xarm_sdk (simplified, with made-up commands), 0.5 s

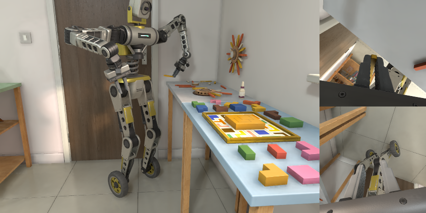R 382 -410 941, -8 39 -92, -30 -89 -35, 28. L 18 444 903, -44 -26 -86, 87 -38 -32, 9. Base. Camera 1255 -1100 1145, -65 71 -26, 74 67 0
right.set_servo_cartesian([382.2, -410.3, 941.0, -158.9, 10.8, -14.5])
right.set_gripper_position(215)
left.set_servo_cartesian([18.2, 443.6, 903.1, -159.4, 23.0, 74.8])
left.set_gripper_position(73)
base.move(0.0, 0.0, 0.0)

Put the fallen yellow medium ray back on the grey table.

right.set_servo_cartesian([382.1, -410.3, 940.7, -158.9, 10.8, -14.5])
left.set_servo_cartesian([105.8, 495.4, 899.1, -178.5, 14.3, 48.5])
left.set_gripper_position(57)
base.move(0.1, 0.1, 0.0)
